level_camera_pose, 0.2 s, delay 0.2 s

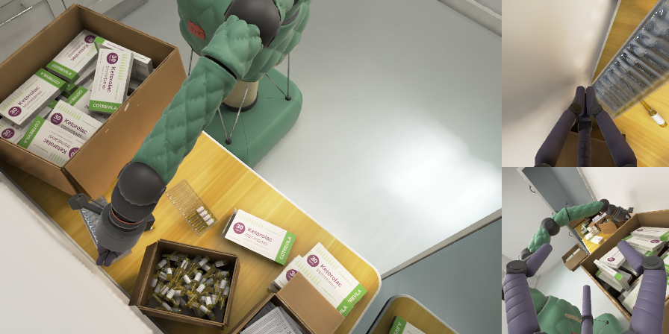R -323 567 751, 59 7 -81, -81 3 -59, 102. L -233 829 198, -41 85 -33, -12 31 94, 4. Camera 884, 7 89 45, 100 -8 0
R419642438559507419419503441102 L442707299459585467488531594004

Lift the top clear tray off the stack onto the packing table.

L441708299449577462485535592000
